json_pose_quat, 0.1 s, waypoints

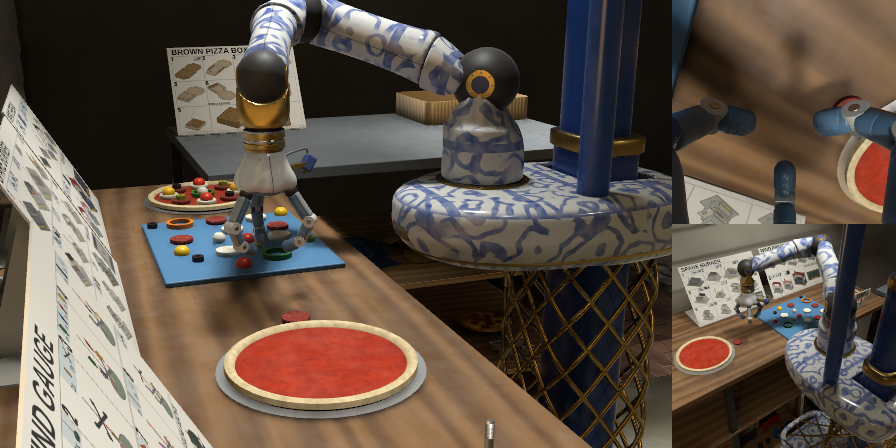R 474 122 84, 1 0 -100, 0 100 0, 46, tips 0 -31 134, 27 16 133, -27 16 134. Base. Camera 743 1281 459, -30 -91 -27, -95 31 -1
{"arm": {"position": [0.474, 0.122, 0.084], "rotation": [0.003, -0.001, 1.000, 0.001], "gripper": 0.046, "thumb": [0.000, -0.031, 0.134], "index": [0.027, 0.016, 0.133], "middle": [-0.027, 0.016, 0.134]}, "base": [0.000, 0.000, 0.000]}

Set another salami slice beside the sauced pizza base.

{"arm": {"position": [0.502, 0.014, 0.085], "rotation": [0.001, 0.124, 0.992, 0.000], "gripper": 0.050, "thumb": [0.000, -0.033, 0.134], "index": [0.028, 0.017, 0.133], "middle": [-0.028, 0.017, 0.134]}}
